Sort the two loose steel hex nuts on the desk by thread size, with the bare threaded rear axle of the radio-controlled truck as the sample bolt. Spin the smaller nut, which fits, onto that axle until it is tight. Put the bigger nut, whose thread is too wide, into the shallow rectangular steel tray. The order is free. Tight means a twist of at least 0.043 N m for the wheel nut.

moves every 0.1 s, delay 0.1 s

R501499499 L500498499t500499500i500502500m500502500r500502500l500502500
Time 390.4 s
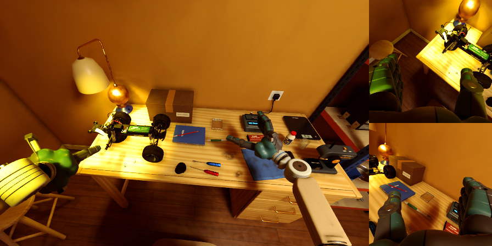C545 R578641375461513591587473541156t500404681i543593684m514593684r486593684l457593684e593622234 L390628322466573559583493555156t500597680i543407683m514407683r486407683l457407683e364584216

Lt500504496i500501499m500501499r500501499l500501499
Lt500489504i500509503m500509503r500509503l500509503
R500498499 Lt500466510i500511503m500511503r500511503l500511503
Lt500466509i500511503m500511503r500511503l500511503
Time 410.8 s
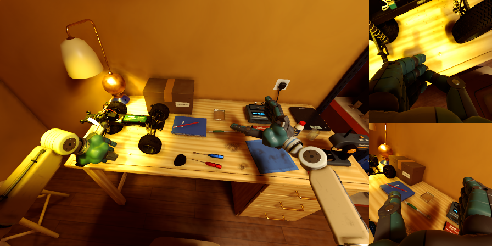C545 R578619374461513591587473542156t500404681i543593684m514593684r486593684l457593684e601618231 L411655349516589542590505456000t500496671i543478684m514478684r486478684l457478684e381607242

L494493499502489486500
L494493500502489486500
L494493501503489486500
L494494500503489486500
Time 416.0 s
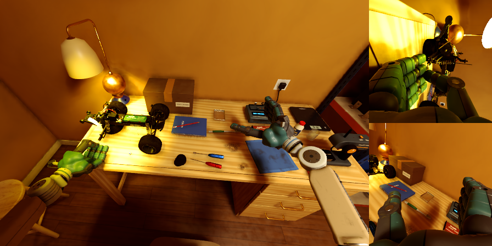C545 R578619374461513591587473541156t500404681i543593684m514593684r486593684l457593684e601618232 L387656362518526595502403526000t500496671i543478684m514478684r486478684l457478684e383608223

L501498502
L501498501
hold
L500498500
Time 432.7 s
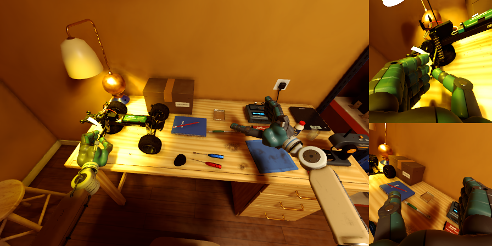C545 R578619374461513591587473541156t500404681i543593684m514593684r486593684l457593684e601618232 L387655369470521593586548517008t500520679i543486680m514486680r486486680l457486680e406622227

Lt500505502i500497502m500497502r500497502l500497502
Lt500501501i500500501m500500501r500500501l500500501
Lt500498500i500501501m500501501r500501501l500501501
Li500500501m500500501r500500501l500500501
hold
Li500499501m500499501r500499501l500499501
L500499499
L500502499t500499500
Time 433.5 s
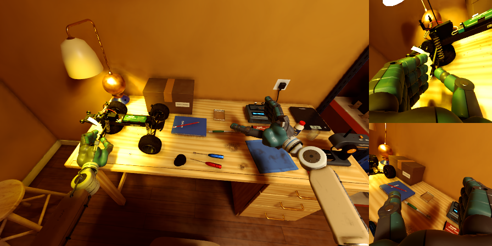C545 R578619374461513591587473541156t500404681i543593684m514593684r486593684l457593684e601618232 L387656369470521593586548517016t500524680i543483683m514483683r486483683l457483683e406622227

L500504499
Lt500499500
hold
hold
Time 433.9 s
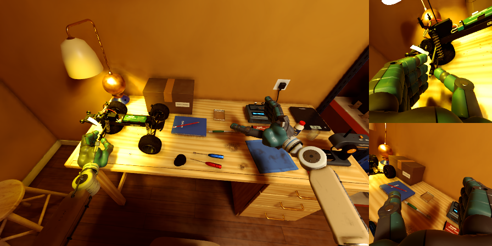C545 R578619374461513591587473541156t500404681i543593684m514593684r486593684l457593684e601618232 L387657369471521593586548517015t500523680i543482683m514482683r486482683l457482683e406622227

Lt500494500i500507497m500507497r500507497l500507497
hold
Lt500494500i500507498m500507498r500507498l500507498
Lt500493499i500506498m500506498r500506498l500506498
Lt500494499
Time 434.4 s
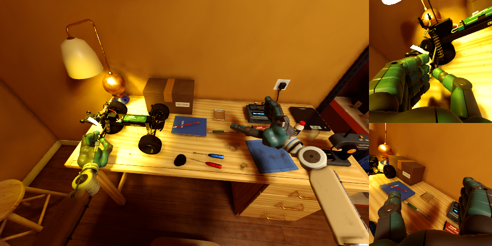C545 R578619374461513591587473541156t500404681i543593684m514593684r486593684l457593684e601618232 L387657369470521593586548517006t500519681i543487681m514487681r486487681l457487681e406622227

Lt500493499i500506498m500506498r500506498l500506498
Li500506498m500506498r500506498l500506498
Lt500492498i500507497m500507497r500507497l500507497
Lt500491497i500507497m500507497r500507497l500507497
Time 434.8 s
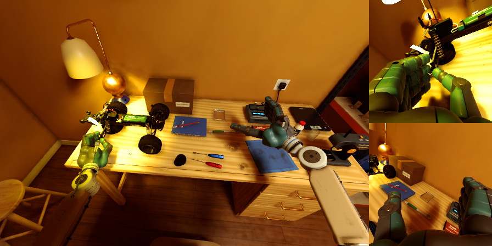C545 R578619374461513591587473541156t500404681i543593684m514593684r486593684l457593684e601618232 L387657369471521593586548516004t500519681i543489681m514489681r486489681l457489681e406622227

Lt500489496
Lr500507497
Li500507497m500507497l500507497
Lt500489496
L501497500
L501496500
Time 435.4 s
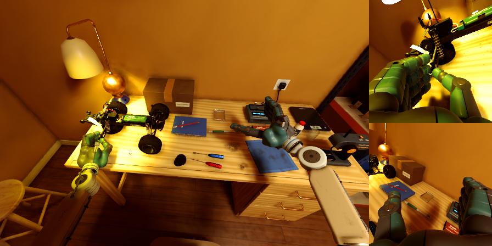C545 R578619374461513591587473541156t500404681i543593684m514593684r486593684l457593684e601618232 L387657369471521593586548516003t500519681i543490681m514490681r486490681l457490681e406622227

L501495500t500490496
L501495500
L501495500
L502496500t500491497i500507497m500507497r500507497l500507497
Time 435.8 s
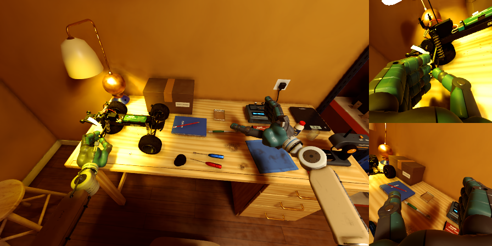C545 R578619374461513591587473541156t500404681i543593684m514593684r486593684l457593684e601618232 L386656369471521593586548516002t500518681i543490681m514490681r486490681l457490681e406622227

hold
L501499500i500506497m500506497r500506497l500506497
Lt500493497i500506497m500506497r500506497l500506497
Lt500493497
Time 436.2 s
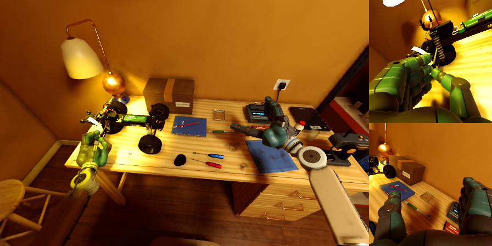C545 R578619374461513591587473541156t500404681i543593684m514593684r486593684l457593684e601618232 L386655369471521593586549516000t500515680i543492680m514492680r486492680l457492680e405622227

Lt500493497i500505498m500505498r500505498l500505498
Li500505499m500505499r500505499l500505499
Li500504499m500504499r500504499l500504499
Lt500505500i500496500m500496500r500496500l500496500
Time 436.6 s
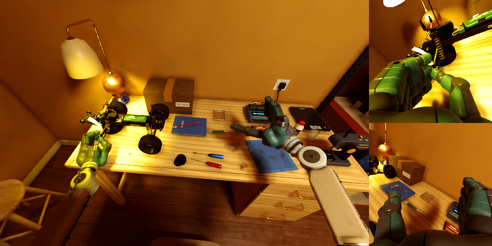C545 R578619374461513591587473541156t500404681i543593684m514593684r486593684l457593684e601618232 L386655370471520593586549516000t500513679i543493680m514493680r486493680l457493680e405622227

Li500497500m500497500r500497500l500497500
Li500497500m500497500r500497500l500497500
Lt500507500i500497499m500497499r500497499l500497499
L501499499t500508501i500497499m500497499r500497499l500497499
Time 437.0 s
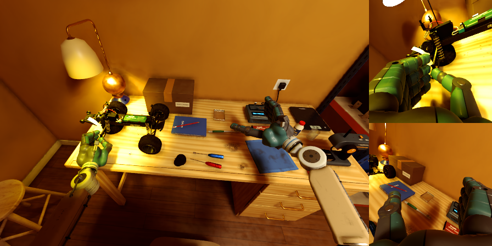C545 R578619374461513591587473541156t500404681i543593684m514593684r486593684l457593684e601618232 L386655369471521593586548516001t500516679i543489680m514489680r486489680l457489680e405622227

Lt500509502i500496500m500496500r500496500l500496500
Lt500509502i500494501m500494501r500494501l500494501
Lt500505502i500496502m500496502r500496502l500496502
Lt500501500i500500501m500500501r500500501l500500501
